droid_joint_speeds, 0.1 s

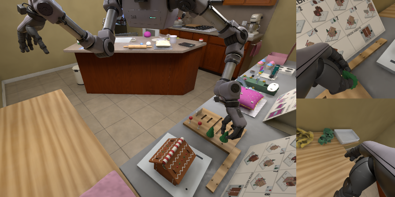R joints 43 -15 93 -54 -115 53, 549 -274 458, 9 2 -100, 23 -97 0, 96, tips 15 -12 123, 26 105 124, 5 106 125, -16 106 122, -40 102 103. L joints -44 48 94 -12 -28 111, 272 561 91, 22 -17 -96, -58 -82 1, 15, tips 14 -30 124, 21 -58 125, 5 -61 126, -12 -42 57, -28 -40 51. Torso joints 681. Base. Camera 855 456 630, -71 -40 -57, -48 88 -1

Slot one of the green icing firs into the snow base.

[0.01, 0.01, 0.00, 0.00, 0.00, 0.00, 0.00, 0.000, 0.000, 0.000, 0.000, 0.000, 0.000, 0.000, 0.000, 0.000, 0.000, 0.000, 0.000, 0.000, 0.000, 0.000, 0.54, -0.20, 0.00, 0.70, 0.00, -1.40, 1.00, 0.000, 0.000, 0.000, 0.000, 0.000, 0.000, 0.000, 0.000, 0.000, 0.000, 0.000, 0.000, 0.000, 0.000, 0.000, -0.001, 0.000, 0.000, 0.00]
